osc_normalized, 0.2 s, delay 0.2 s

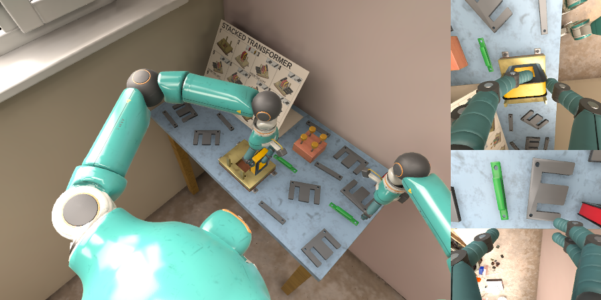R 493 -312 74, -1 0 -100, 97 -24 -1, 76, tips 0 -47 145, 12 46 147, -12 46 147. L 434 38 166, 0 0 -100, -90 44 0, 39, tips 0 36 145, 12 1 145, -12 -41 147. Base. Camera 11 -130 916, 44 31 -84, 51 -86 -6

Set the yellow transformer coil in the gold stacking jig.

[0.000, 0.000, 0.000, 0.000, 0.000, 0.000, -0.22, 0.000, 0.000, 0.000, 0.000, 0.000, 0.000, 0.000, 0.000, 0.000, 0.041, 0.087, -0.153, 0.000, 0.000, 0.000, 0.62, 0.000, 0.000, 0.000, 0.000, 0.000, 0.000, 0.000, 0.000, 0.000, 0.000, 0.000, 0.000]
